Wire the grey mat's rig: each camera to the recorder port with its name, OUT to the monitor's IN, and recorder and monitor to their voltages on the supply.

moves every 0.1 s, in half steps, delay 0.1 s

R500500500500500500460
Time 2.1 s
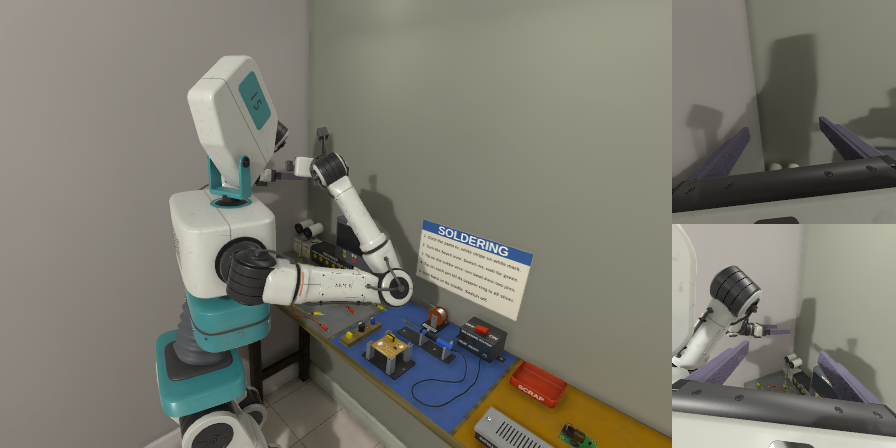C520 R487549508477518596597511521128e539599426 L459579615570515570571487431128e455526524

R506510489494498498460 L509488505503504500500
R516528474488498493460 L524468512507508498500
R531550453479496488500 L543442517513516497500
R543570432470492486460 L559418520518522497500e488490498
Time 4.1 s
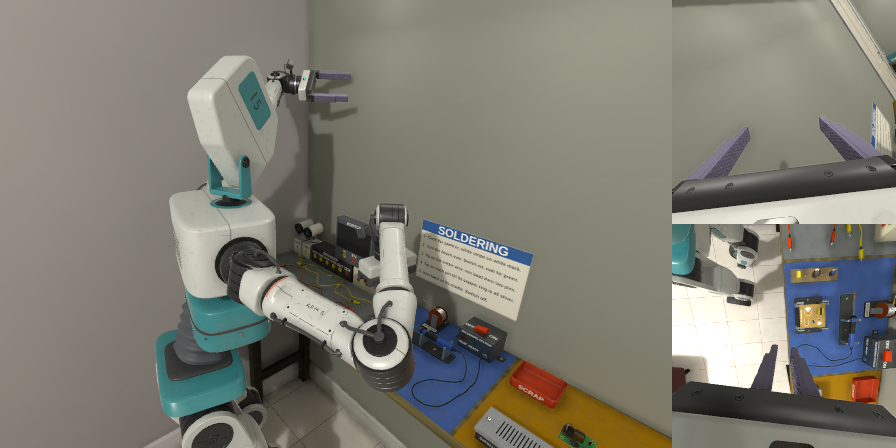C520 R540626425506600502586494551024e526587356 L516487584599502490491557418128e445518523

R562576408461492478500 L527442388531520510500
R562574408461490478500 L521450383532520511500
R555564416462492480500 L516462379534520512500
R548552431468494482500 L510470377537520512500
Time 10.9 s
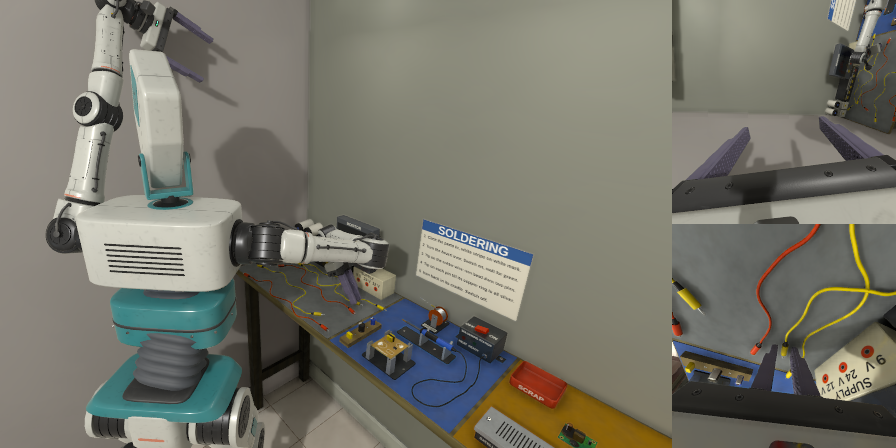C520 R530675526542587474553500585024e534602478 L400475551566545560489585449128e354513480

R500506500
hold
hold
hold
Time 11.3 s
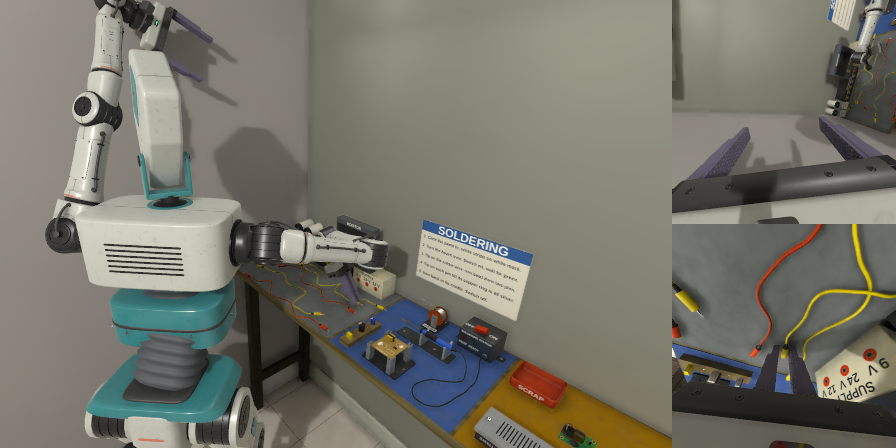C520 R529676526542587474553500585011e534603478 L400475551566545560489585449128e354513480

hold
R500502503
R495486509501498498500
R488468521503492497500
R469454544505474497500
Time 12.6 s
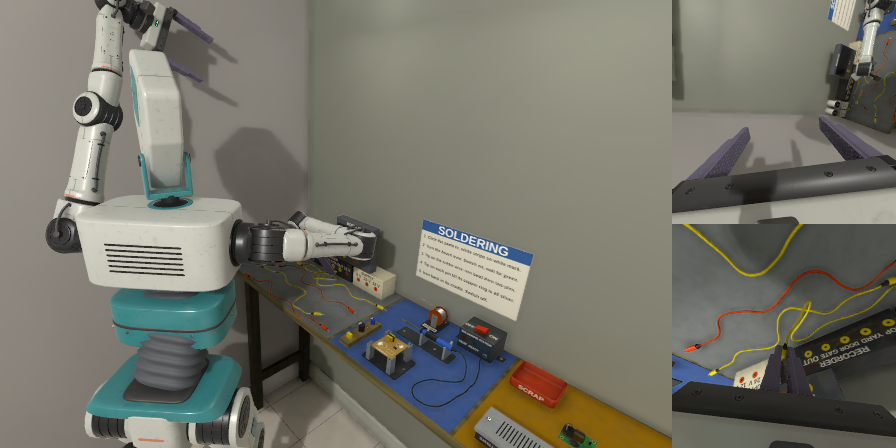C520 R504662562546585526483480597010e526602492 L400475551566545560489585449128e354513480

R435512599515442507500
R444518591514448509500
R456522580512456507500
R472520560508470506500
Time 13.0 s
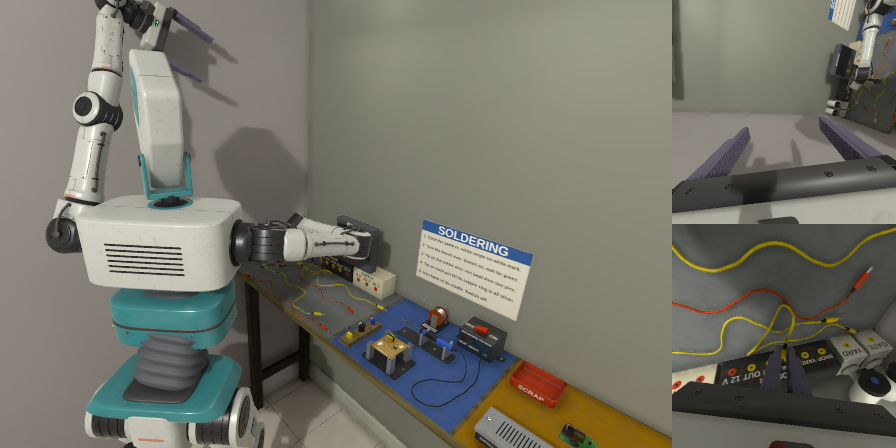C520 R490665584526582550447469579010e523603495 L400475551566545560489585449128e354513480

R487516538503484505500
R498510522
R504506511
R505504504
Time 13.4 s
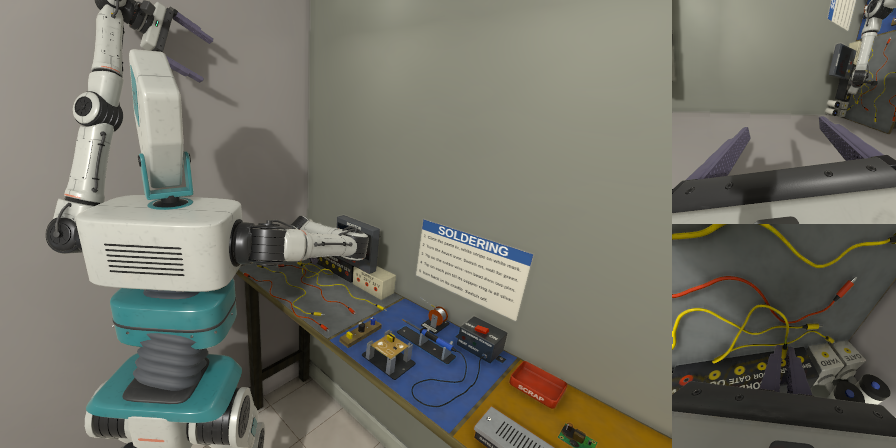C520 R486668593516581556437465569010e521605497 L400475551566545560489585449128e354513480

hold
R503500500
hold
hold
hold
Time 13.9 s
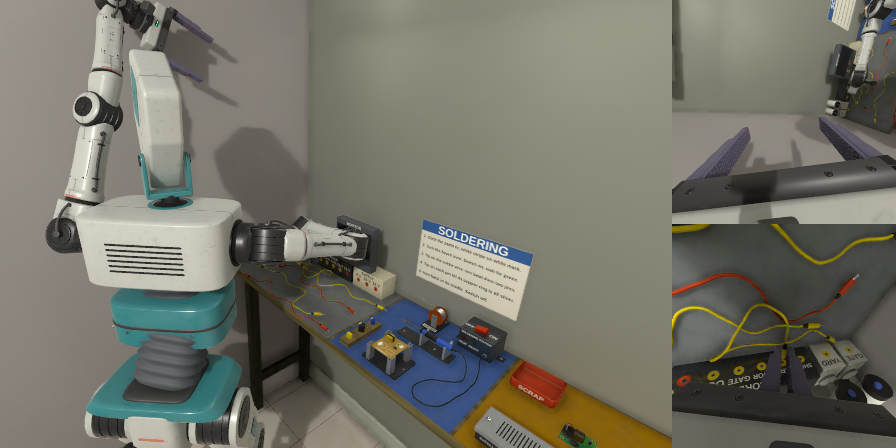C520 R486668594516581556437464569010e521605497 L400475551566545560489585449128e354513480

R503500503
R506498505
R509498508
R511500509
R513500513
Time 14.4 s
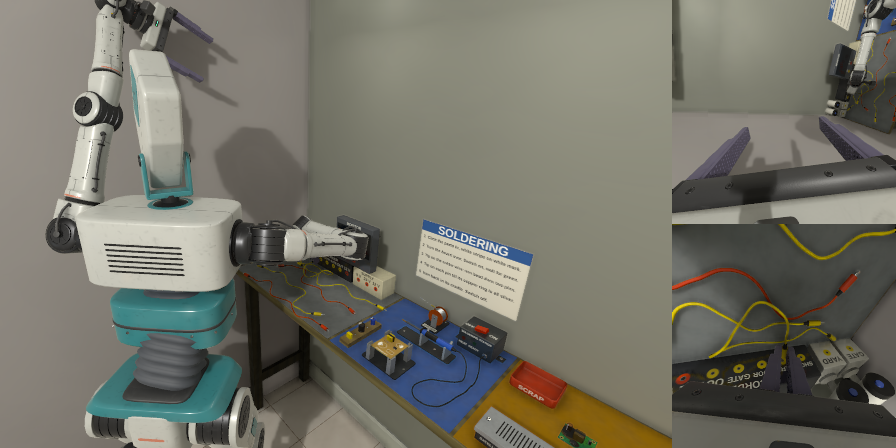C520 R488668595516581556437464569010e521605497 L400475551566545560489585449128e354513480

R516500515501500498500
R526498521
R531498522
R534498525
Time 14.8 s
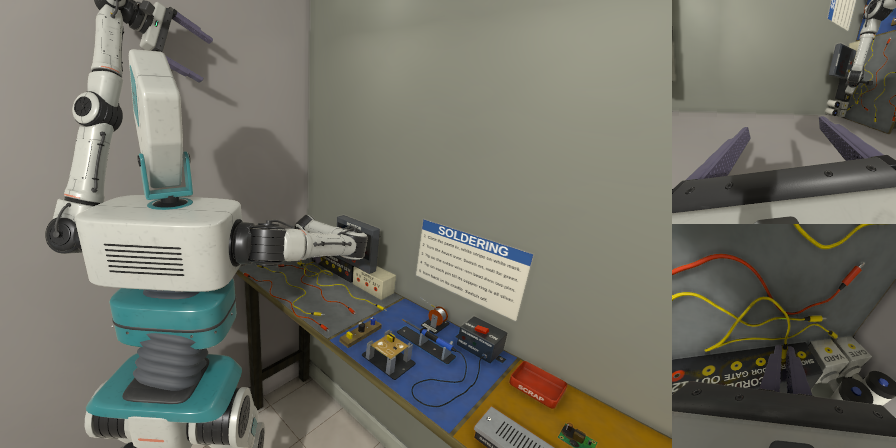C520 R489668597514582556437465569010e521604497 L400475551566545560489585449128e354513480

R536498529
R536498529
R534498525
R517498511
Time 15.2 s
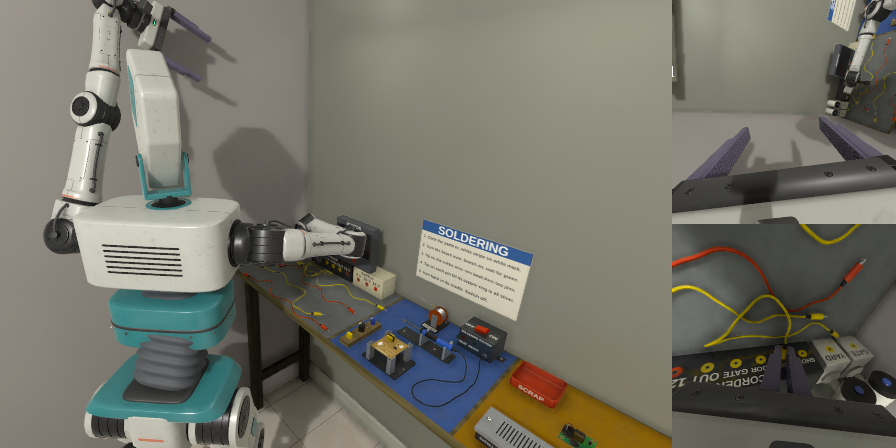C520 R490668598513583554436465569010e520604498 L400474550566544560489586449128e354513480

R503498497
R499498494
R499496494
R499496494
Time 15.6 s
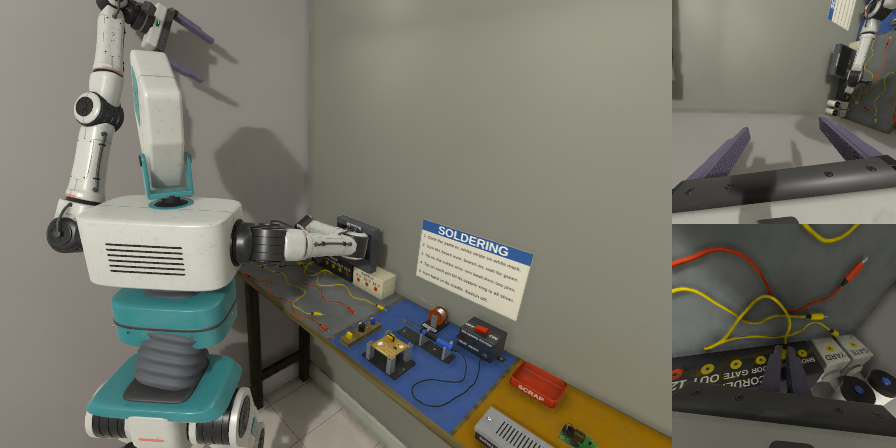C520 R490668598515581556437464569010e521605497 L401475552566545560489585449128e354513480

hold
R500498500500500500500 Le486500504
hold
hold
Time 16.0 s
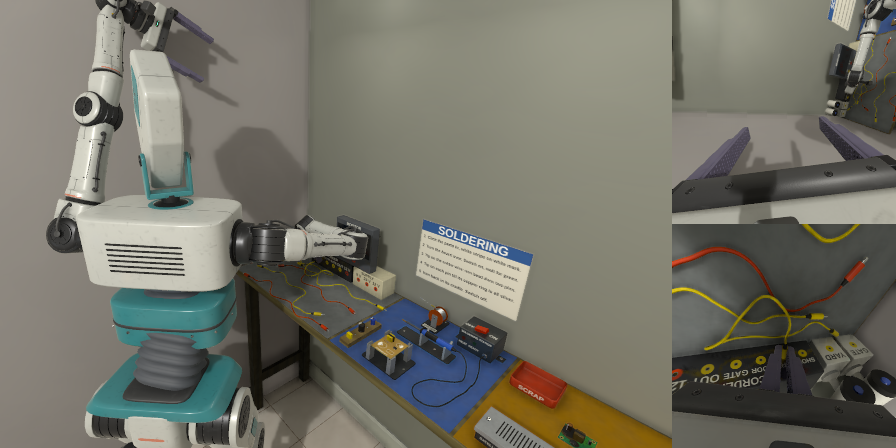C520 R490668598515581556436464568010e521605497 L401475551566545560489585449128e353513480

R500498497
R500498497500500500514
hold
hold
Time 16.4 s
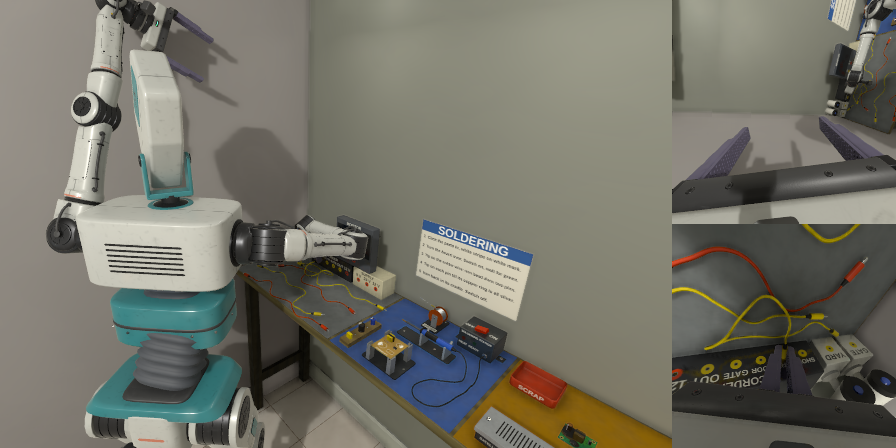C520 R490668598515581556436464568010e521605497 L401475551566545560489585449128e353514480

hold
hold
hold
hold
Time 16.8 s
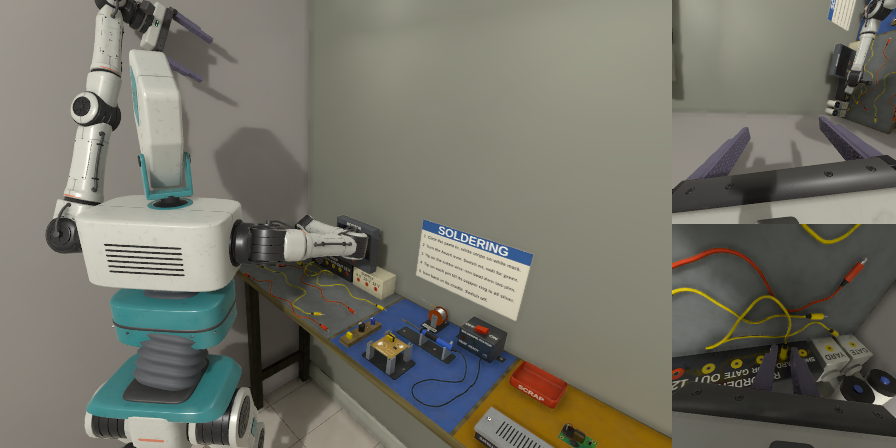C520 R490668598515581556436464568024e521605497 L400475551566545560489585449128e353514480

R496484492502502501500
R494462482502506504500
R492456481502516520500
R491464485502526535500
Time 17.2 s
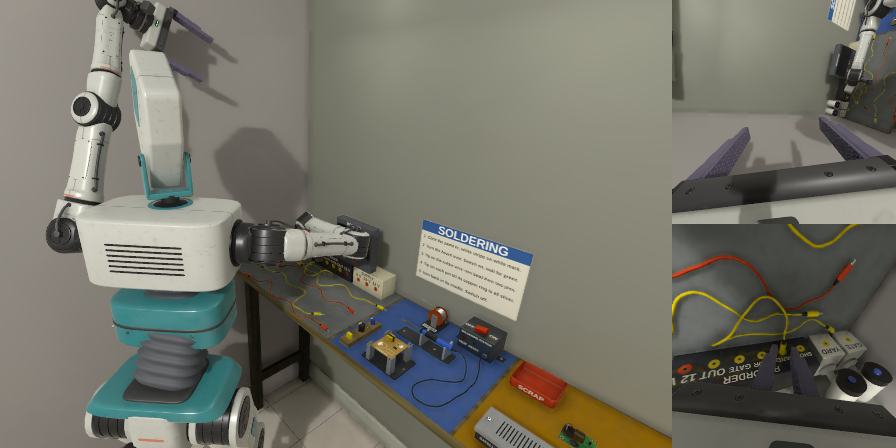C520 R489663595514581557440461570024e522603496 L400475551566545560489585449128e353514480

R492470488502534545500
R486470491501538550500
R482474493499540548500
R474480494495538547500
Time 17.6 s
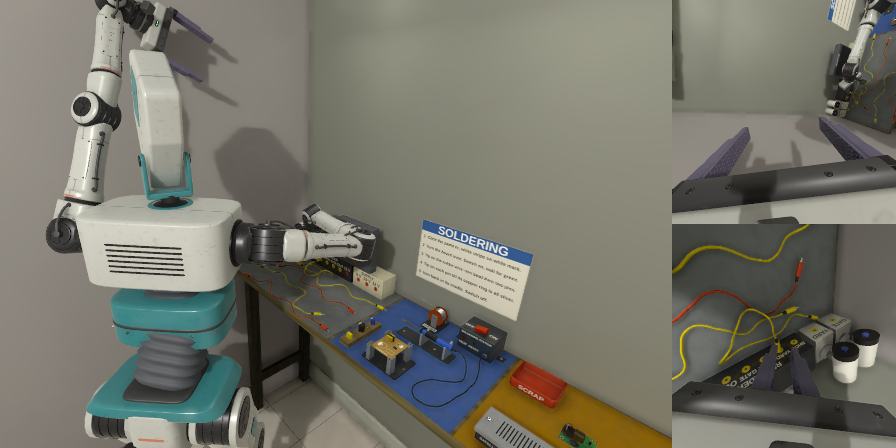C520 R487657593502583556471447580024e526602492 L401475551566545560489585449128e353514480

R470492499492540548500
R467504502491540546500
R469514503489540545500
R471520504487540544500
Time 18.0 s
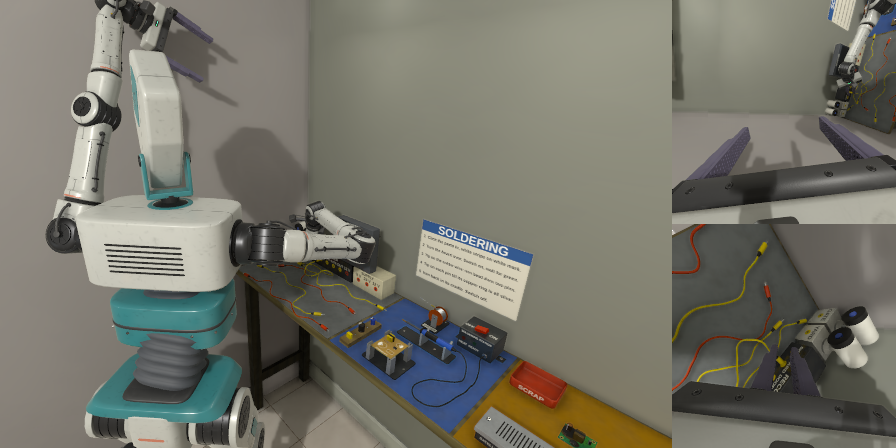C520 R480655592487584552522451585024e526604492 L400475551566545560489585449128e353514480

R476526504485540544500
R481528505482542542500
R483530505480540540500
R488530506480538538500
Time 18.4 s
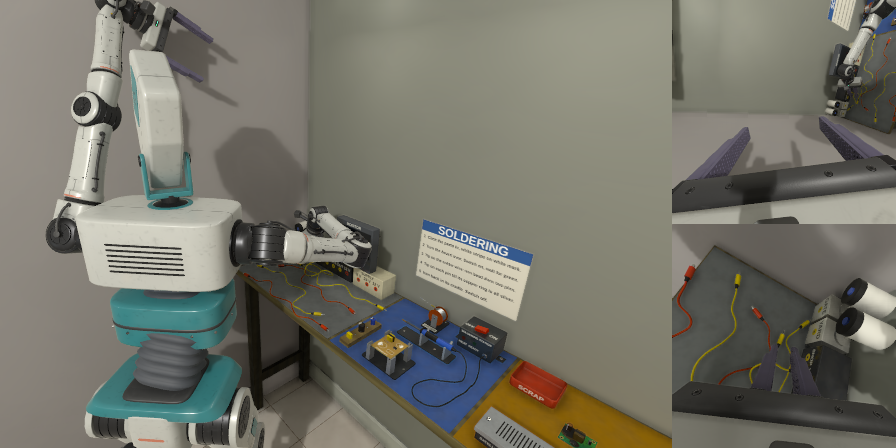C520 R475660593475585547560476576024e523609493 L401475551566545560489585449128e353514480

R492528506483530530500
R496526505485522521500
R499522504493512512500
R502514504
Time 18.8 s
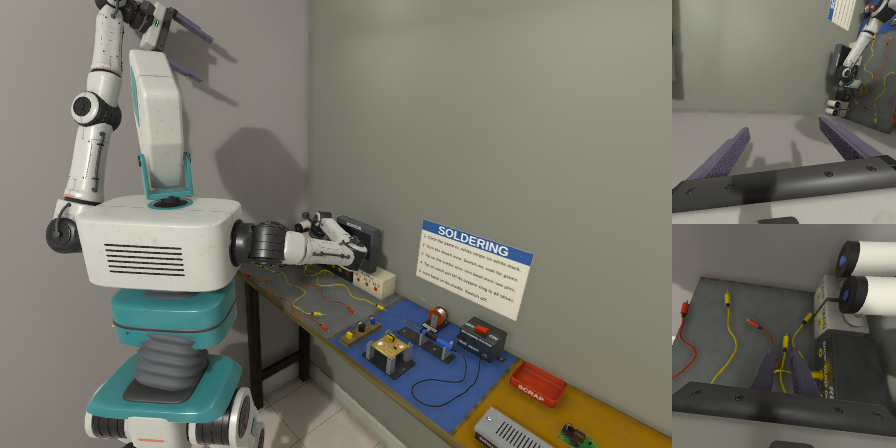C520 R473667595466584542577499563024e520612495 L400475551566545560489585449128e353514480

R502508501500500500500
hold
hold
hold
R489502514500498500494
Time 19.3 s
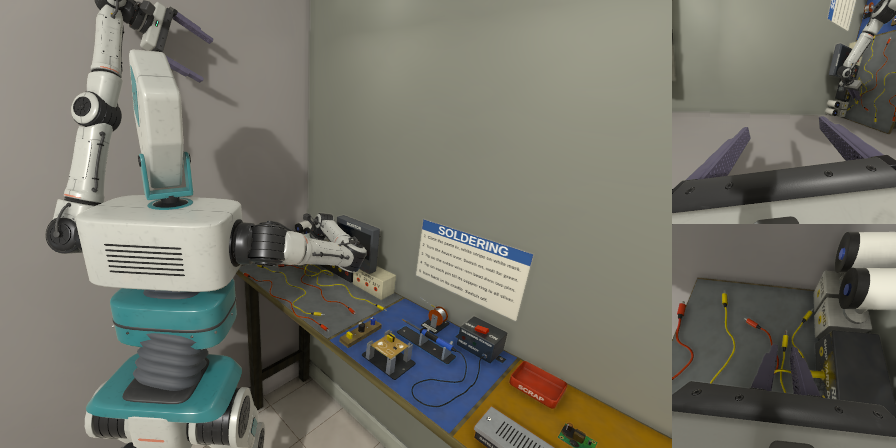C520 R474668595466584542578500563024e519613495 L400475551566545560489585449128e353514480

R477504525500496500500
R475512524
R483516517501498498500
R491518508
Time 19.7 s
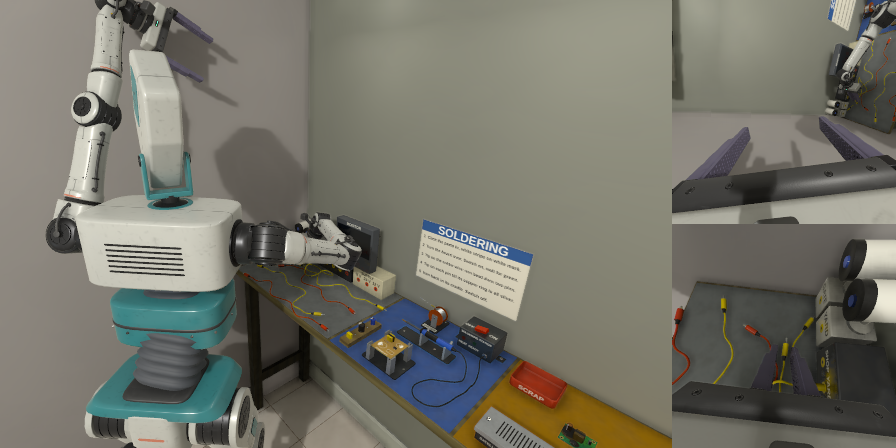C520 R470669598465584541577500564024e515614499 L400475551566545560489585449128e353514480

R499518502
R500520500
R500518500
R500514500
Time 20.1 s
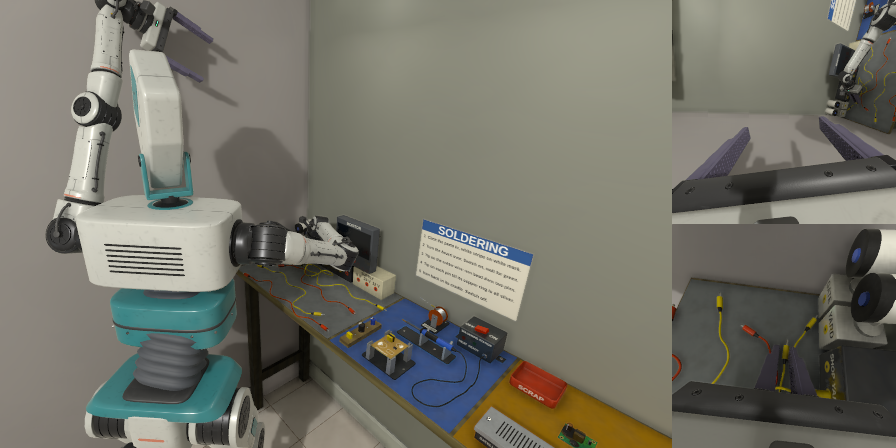C520 R469674600465584542576499565018e513615500 L400475551566545560489585449128e353514480

R498516499
hold
hold
R500502500499500502482
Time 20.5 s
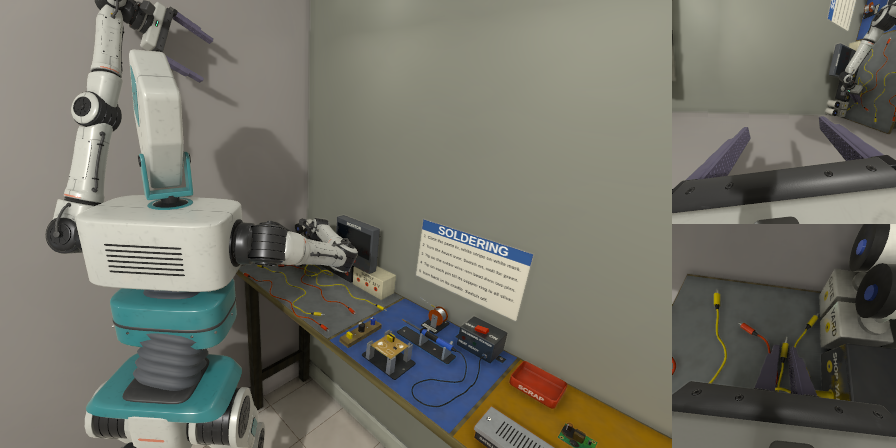C520 R469676600465584542576499565018e513616500 L400475551566545560489585449128e353514480

hold
R500502500500500500500
hold
hold
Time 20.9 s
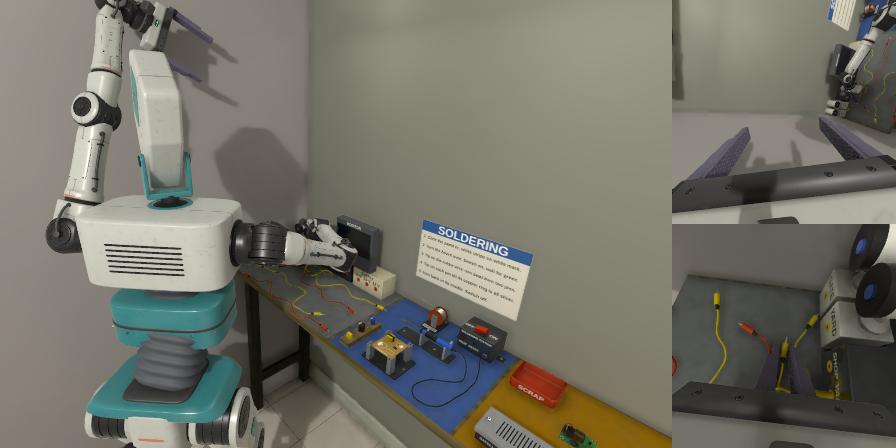C520 R469676600465584541576500565011e513616500 L400475551566545560489585449128e353514480

R500502500
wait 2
R496486505499504502500
R492470509497512503500
R486462517497528507500
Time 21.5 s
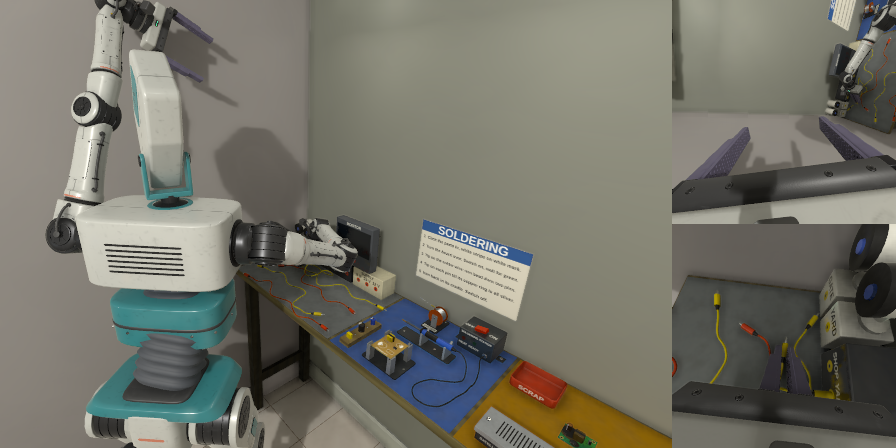C520 R469675600465584541577501564010e513616500 L400475551566545560489585449128e353514480

R482468519494544511500
R480474522494552513500
R477476525495554516500
R476478527496556517500
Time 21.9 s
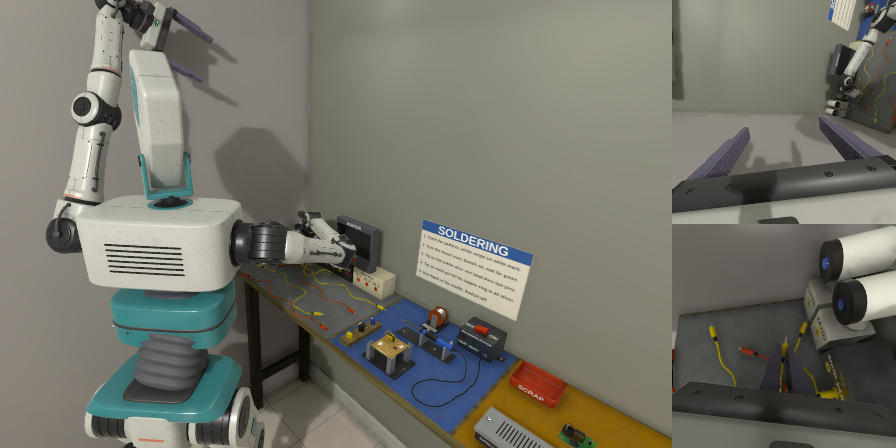C520 R465668604472584547592509538010e511614502 L400475551566545560489585449128e353514480

R477482528497558516500
R478486531499556517500
R478488534502556517500
R481494533503558518500
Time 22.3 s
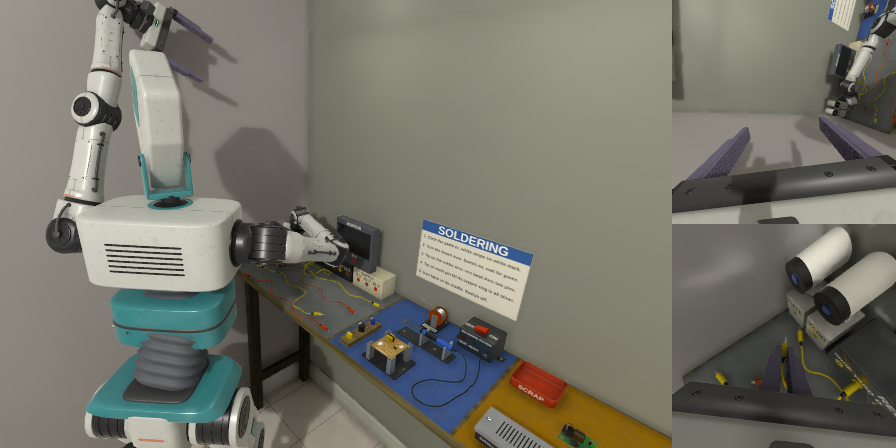C520 R460664610483582555598522497010e505615506 L400475551566545560489585449128e353514480

R482498535506558518500
R485506537507556516500
R491510536509556515500
R495512532510552513500e447500521
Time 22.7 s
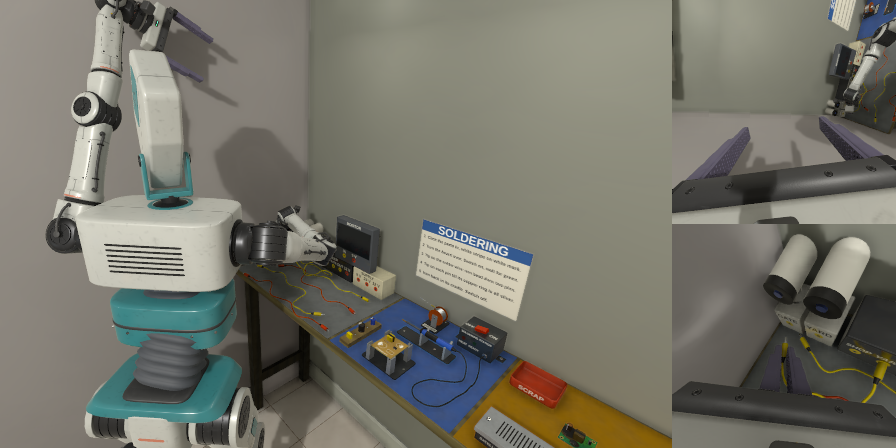C520 R456664618498579562584535458010e494617511 L400475551566545560489585449128e353514480

R497514529510544510500e454488522 Le494500501
R503514525506532508500e463484517
R505512519503518505500e474488513 Le493500502
R507508513502508501500e487490507
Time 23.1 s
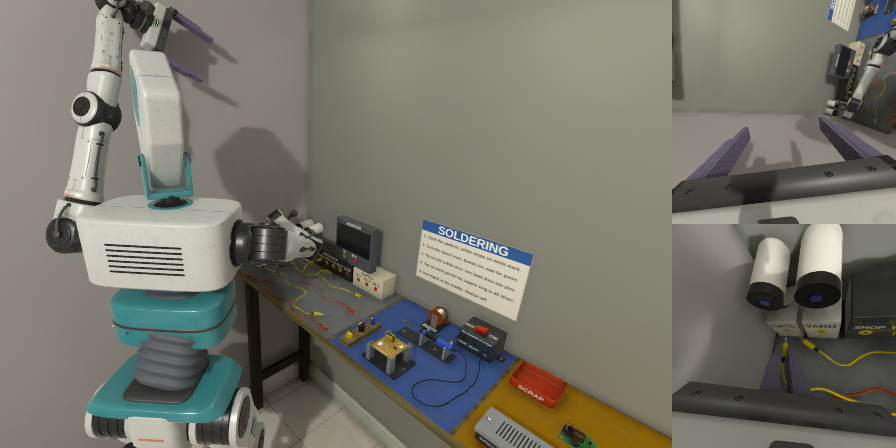C520 R455667625513575564563544436010e484615516 L400475551566545560489585449128e354513480

R506506508e496492505
Re500494503
hold
hold
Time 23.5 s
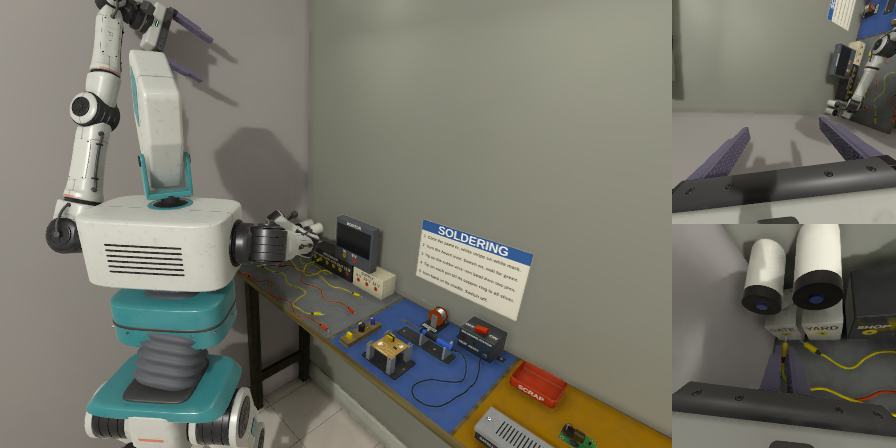C520 R457668627515575565561545434010e482613517 L400475551566545560489585449128e352514480

hold
R503502503
R505502504e500492503
R505500507e502486504
R509498508e502488504
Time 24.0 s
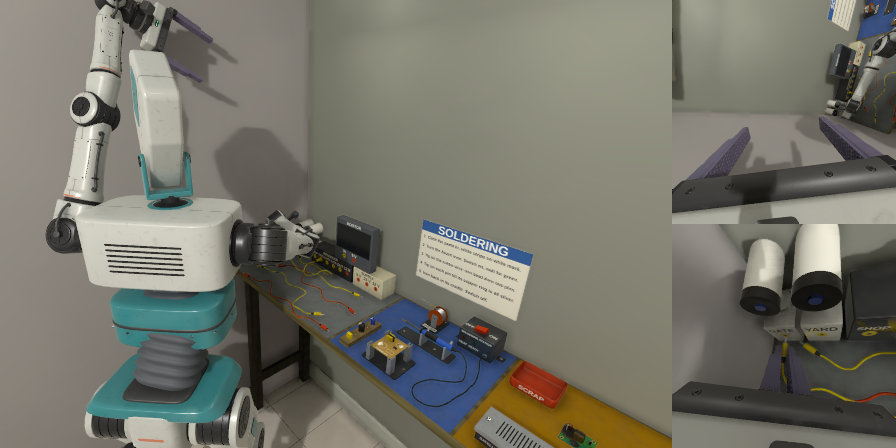C520 R457668627515575565561545434010e482613517 L400475551566545560489585449128e353514480

R512498510e499492504
R519500515 Le500500500
R528498520
R529498521
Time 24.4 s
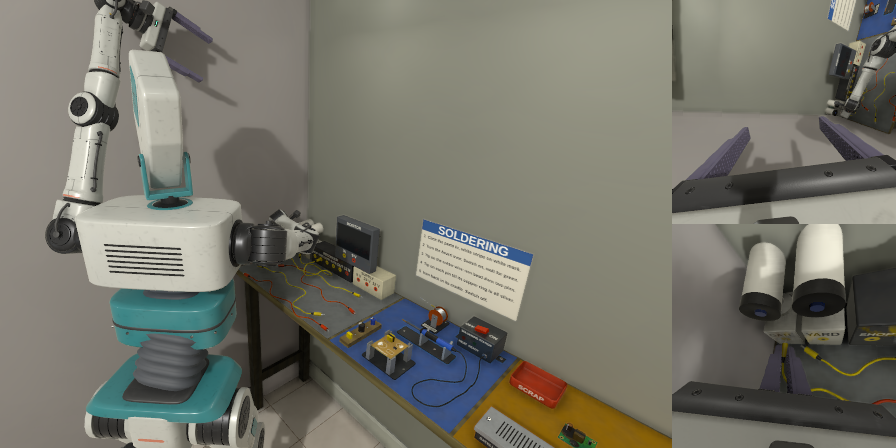C520 R459668629514575564561545434010e481610518 L400475551566544560489585449128e352514480

R534498528
R536498529
R538498529
R535498526
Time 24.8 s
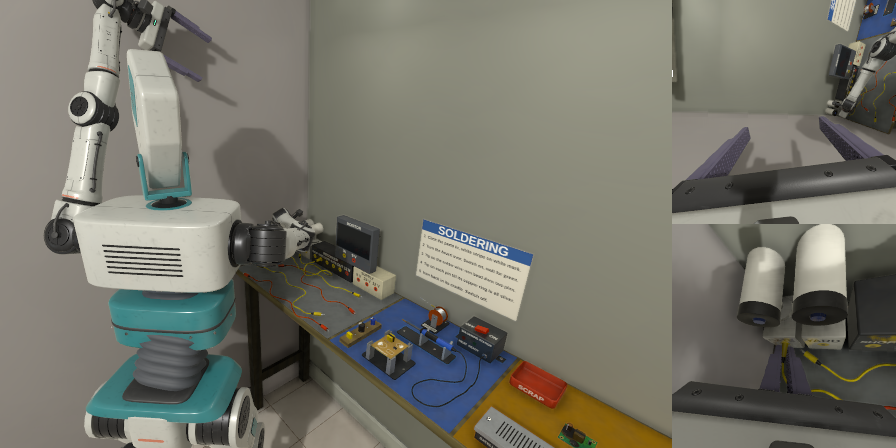C520 R460668630512577562561544434010e478609519 L400474549566544560489586449128e352514480

R518498512
R505498497 L506502508
R499498494
L500498497
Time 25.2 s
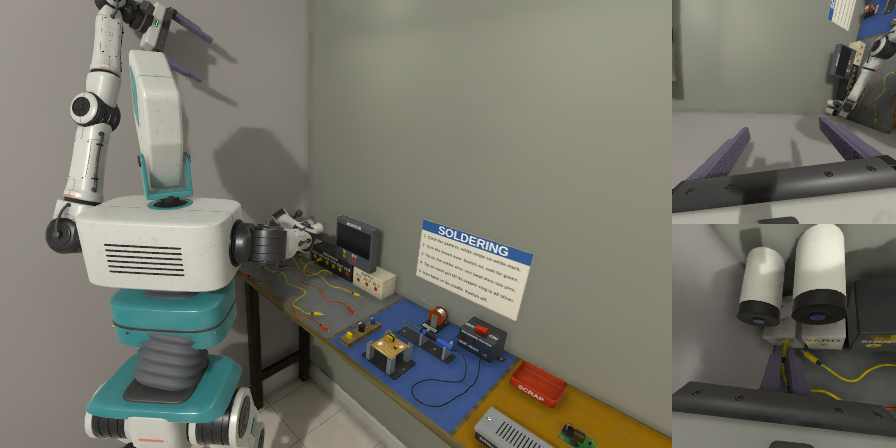C520 R460668630513576564561545434010e481610518 L401475551566545560489585449128e352514480

hold
hold
R500500500500500500500 Le490500502
hold
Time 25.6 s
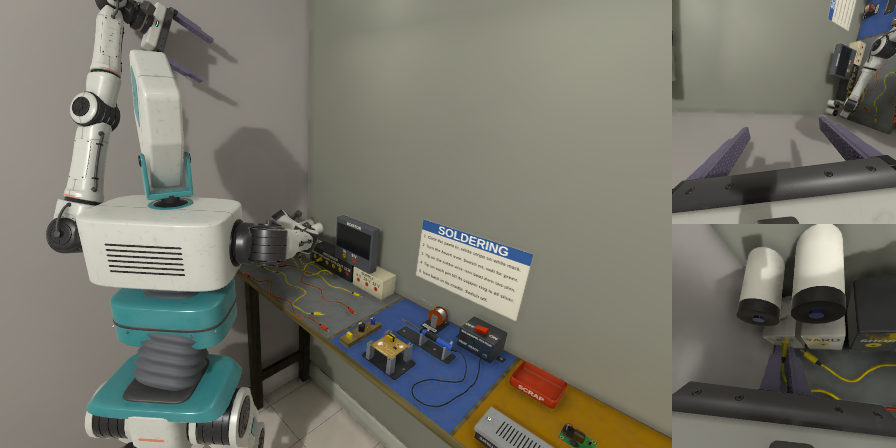C520 R460668630514575565561545435010e481610518 L401475551566545560489585449128e352514481

hold
hold
R500500497500500500514
hold
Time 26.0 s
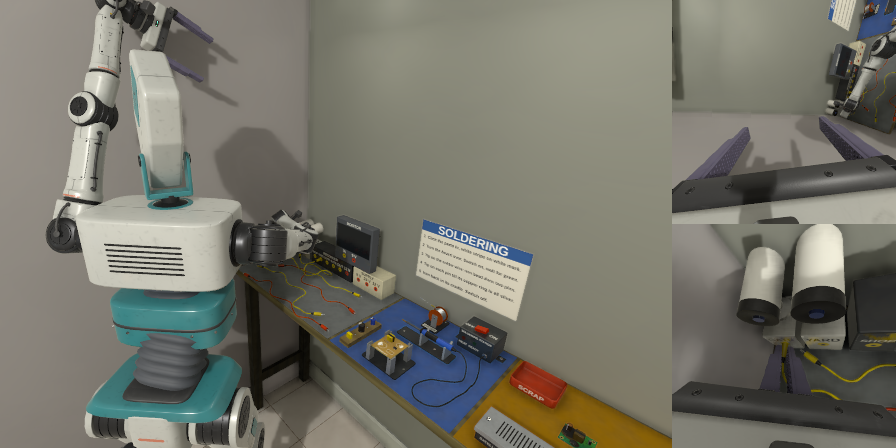C520 R460668630514575565561545435010e481610518 L401475551566545560489585449128e351514481

hold
hold
hold
R500498500
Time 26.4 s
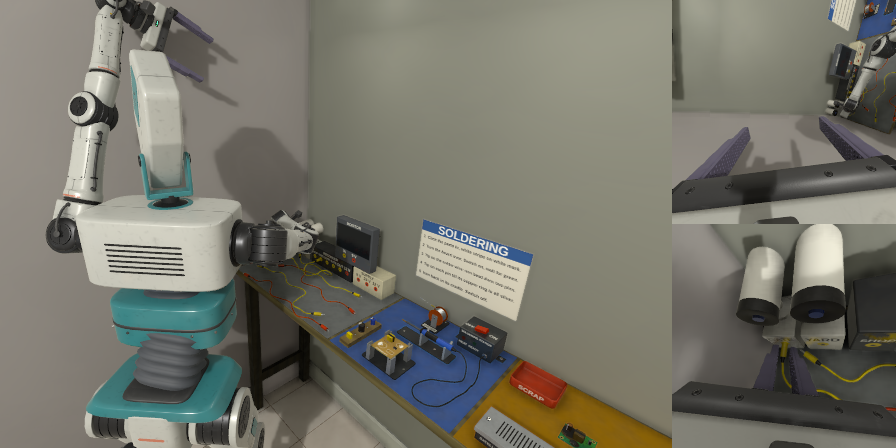C520 R460668630514575565561545435024e481610518 L401475551566545560489585449128e351514481

hold
R499484492500502500500
R497466482498502499500
R505448468491500492500
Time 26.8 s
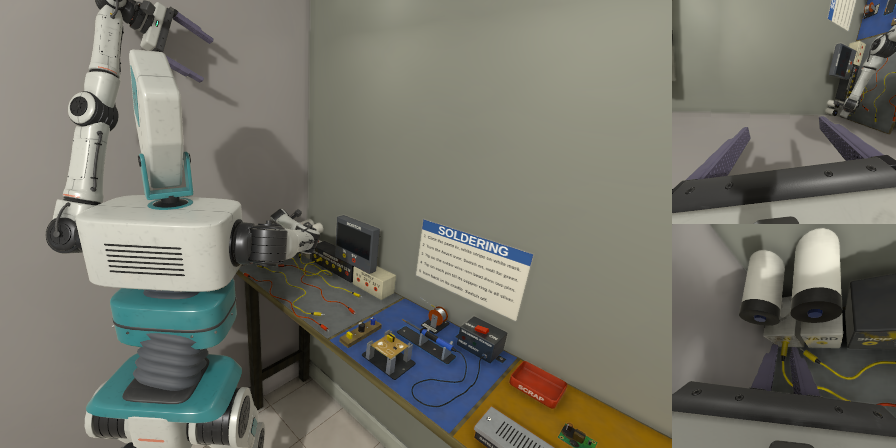C520 R460666629514575565561545434024e482610518 L401475551566545560489585449128e351514481

R515438456479500485500
R542470449468500476500
R567518446462500471500
R565558455462500474500
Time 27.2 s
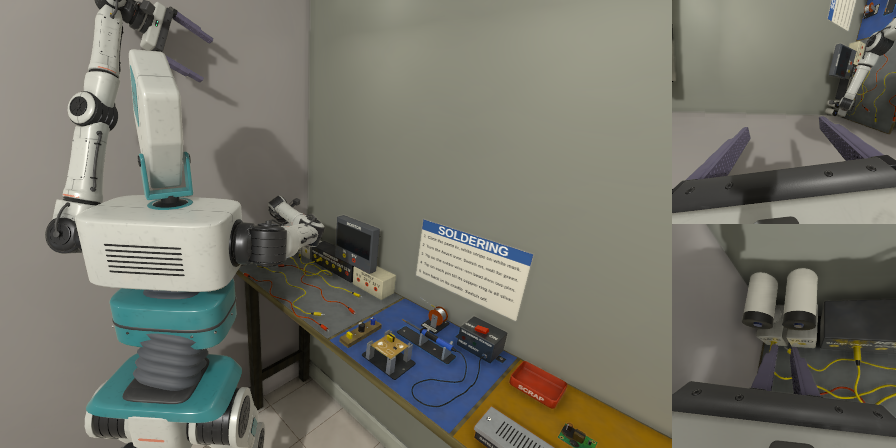C520 R466658619525582551566524428024e486604519 L400475551566545560489585449128e351514481

R546572473468500479500
R524562486480500486500
R508544494492500494500
R503532497
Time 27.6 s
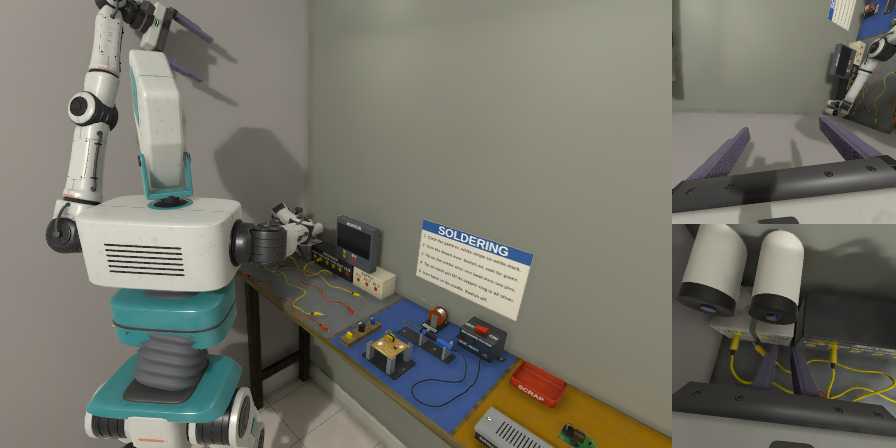C520 R475671614536587534567501426024e477604521 L400475551566545560489585449128e351514481

R501524498
R495512496
R488504490
R482500480
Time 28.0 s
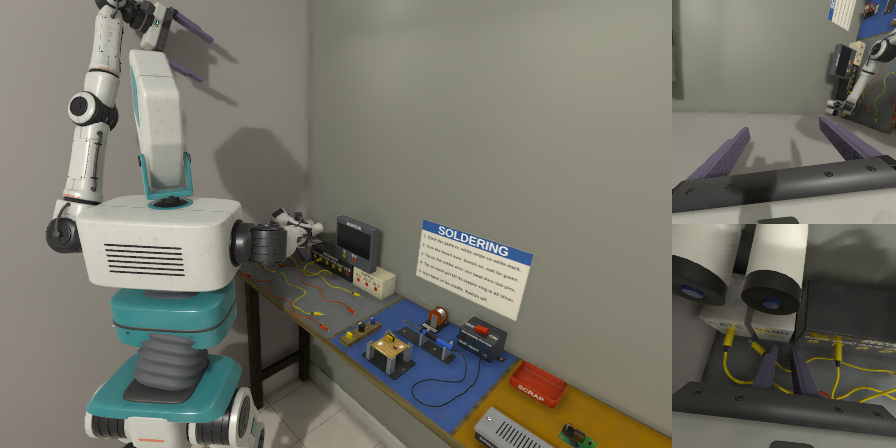C520 R474675613537587534567500426024e476606520 L401475551566545560489585449128e351514481

R477500474
R479500475
R483500483
R494486495
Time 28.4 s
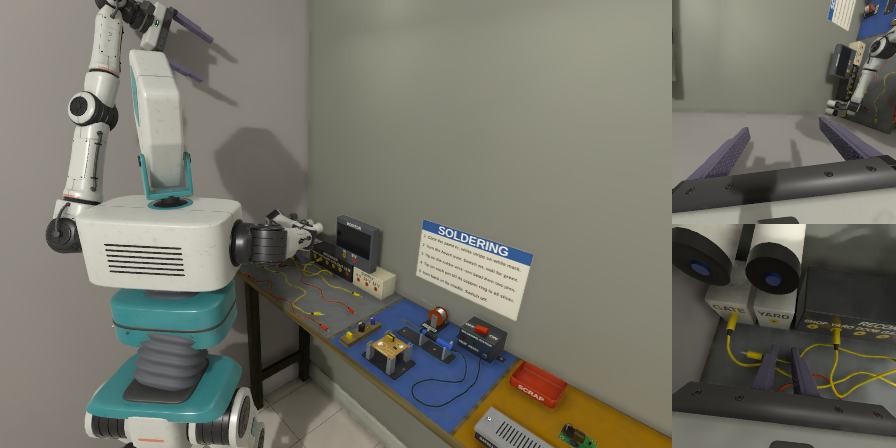C520 R470675608537586534567501426024e480608519 L401475551566545560489585449128e351514481

R503470505498498499500
R499462514501486498500
R484468520503470497500
R480482518503468497500
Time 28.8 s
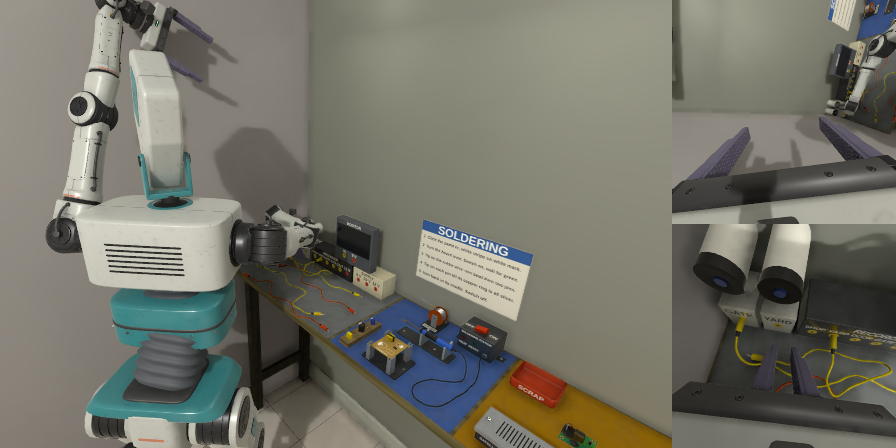C520 R469669609535586538573500431024e482606519 L400475551566545560489585449128e351514481

R483492515501474498500
R490498510501482498500
R495500506501490498500
R497500503500496500500
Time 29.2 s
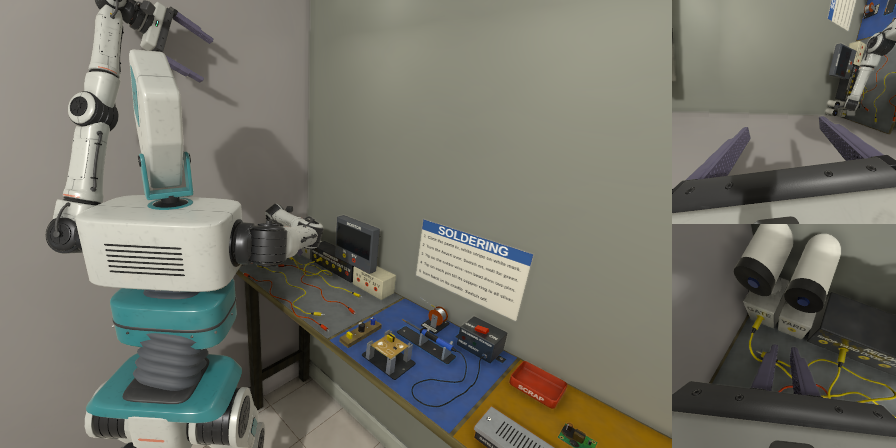C520 R466668612529585544584500445024e485606519 L401475551566545560489585449128e351514481

hold
hold
hold
R498498496502490501500
R497494495503476500500
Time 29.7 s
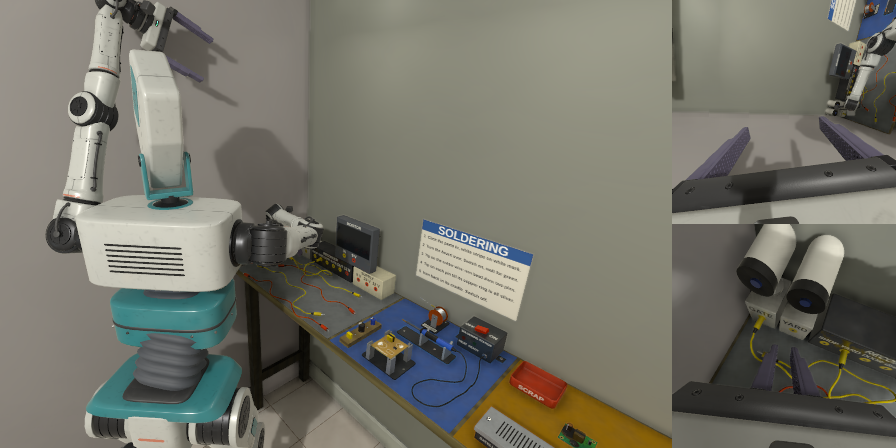C520 R466668612529585544584500446024e485606519 L401475551566545560489585449128e351514481

R499494494501462498500
R498496496501452498500
R498498496503446500500
R498498496503442500500
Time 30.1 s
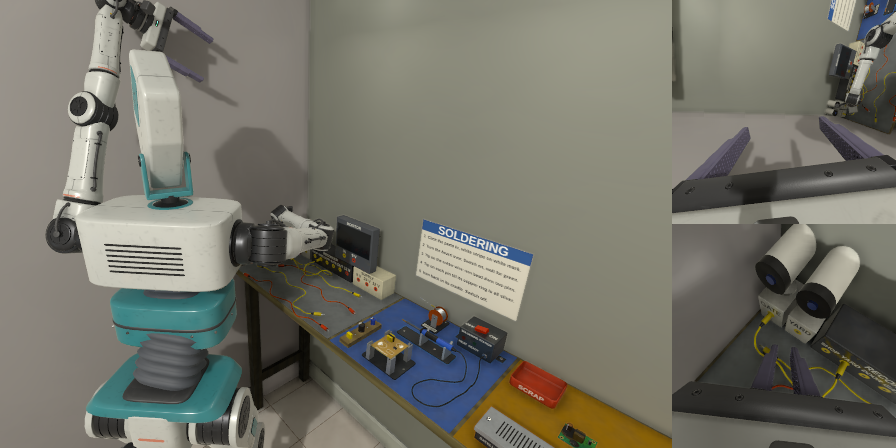C520 R465666611519584551594499466024e496606514 L401475551566545560489585449128e351514481

R498498496503440500500
R497498495502440501500
R497500495502440501500
R497500497502442501500
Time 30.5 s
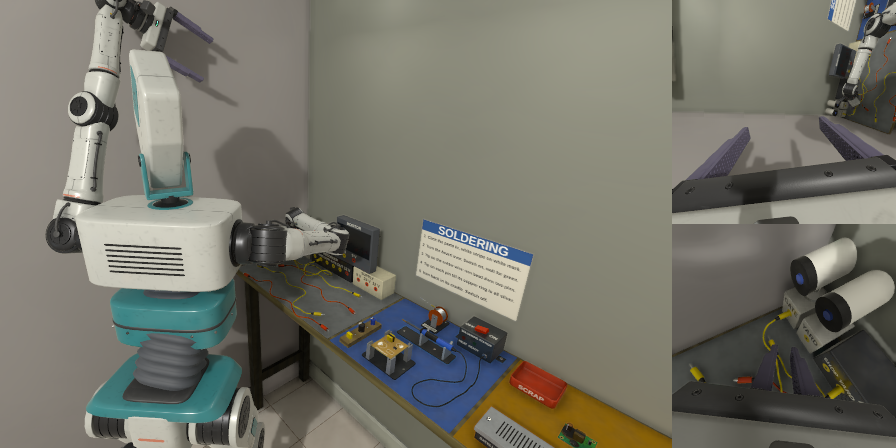C520 R464666610492583555599500515024e508606508 L401475551566545560489585449128e351514481

R497500497502444501500
R495502496504446501500
R495504496503458500500
R497506497502472501500
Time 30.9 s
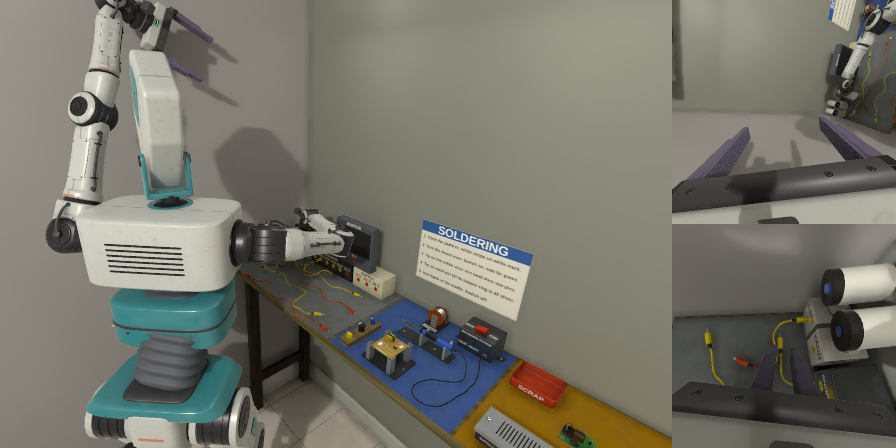C520 R464666609469582549584500554024e510607506 L400475551566545560489585449128e351514481

R496508499500484500500
R497510500
R499506502
hold
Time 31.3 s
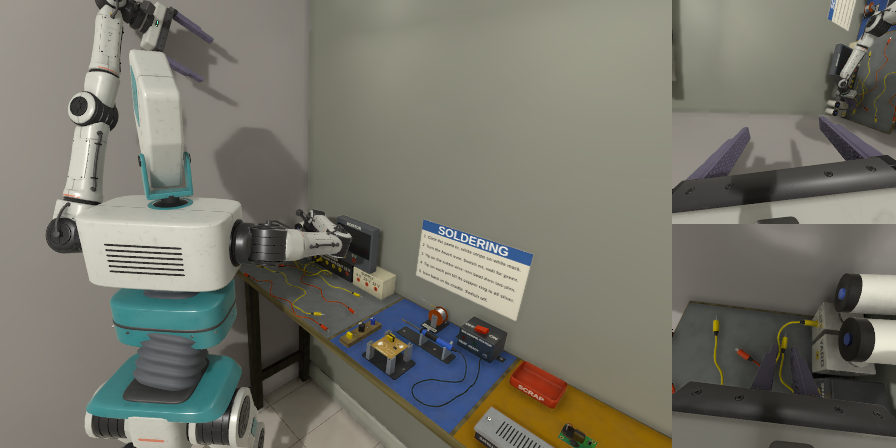C520 R463668609462581544576500565024e508608507 L401475551566545560489585449128e351514481

R500502500
hold
R497500503500502500497
R495500516500512500500
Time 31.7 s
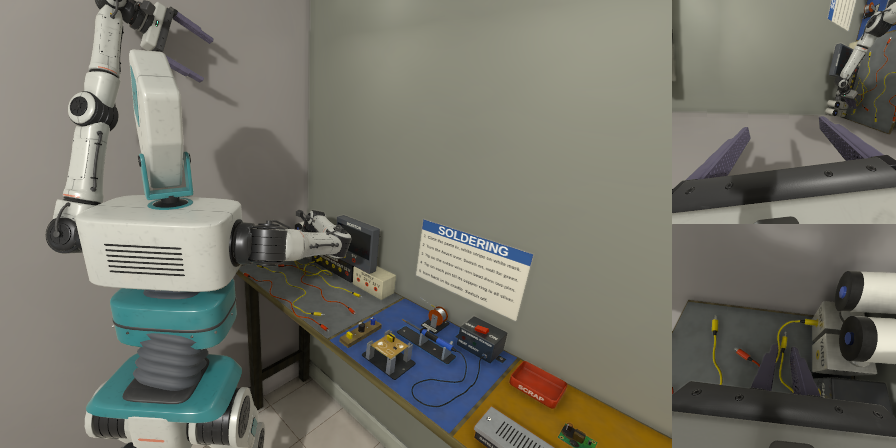C520 R463668609462581544576500565024e508608507 L401475551566545560489585449128e351514481

R489500530500524500500
R482502542500534500500
R481506549502538501500
R486512540502528501500
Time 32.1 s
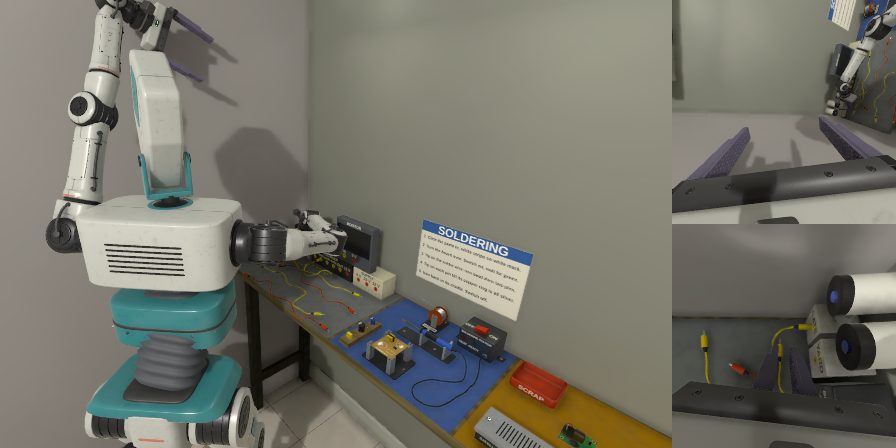C520 R461669615470582549586500552021e503607510 L401475551566545560489585449128e351514481

R492518522501516498500
R495520509
R496518502500498500500
R494516495500492500500
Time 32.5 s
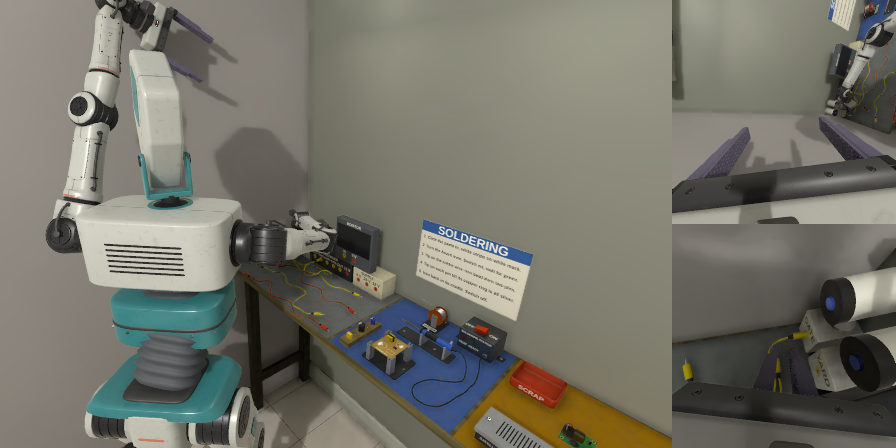C520 R458672621477581554592500539021e497608514 L401475551566545560489585449128e351514481

R491514492500486500500
R492512488500482500500
R495514483498478499500
R505512478498476499500
